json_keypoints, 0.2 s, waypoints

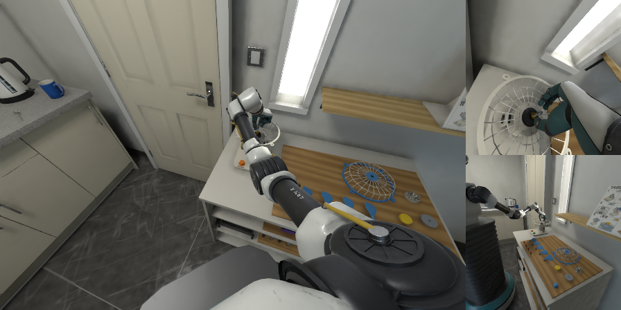R 613 -449 181, 0 0 -100, 35 -94 0, 24, tips 15 27 125, 23 67 125, 6 66 125, -10 41 66, -21 39 59. Base. Head -26 47. Camera 72 -39 705, 60 -30 -74, -44 -90 1
{"arm": {"points": [613.0, -448.2, 301.1, 605.4, -427.9, 181.0, 621.0, -469.3, 181.2], "thumb": [15.2, 27.2, 124.5], "index": [23.4, 66.7, 125.2], "middle": [6.5, 66.2, 125.2], "ring": [-9.9, 40.9, 65.6], "little": [-21.2, 38.9, 59.3]}, "base": [0.0, 0.0, 0.000], "head": [-0.455, 0.822]}

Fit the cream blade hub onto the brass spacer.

{"arm": {"points": [612.7, -448.4, 326.0, 604.8, -428.1, 206.0, 620.3, -469.4, 206.1], "thumb": [15.3, 26.7, 124.5], "index": [23.6, 67.1, 125.3], "middle": [6.5, 66.1, 125.2], "ring": [-10.0, 40.2, 65.8], "little": [-20.9, 39.0, 59.3]}, "base": [0.1, 0.0, 0.000]}
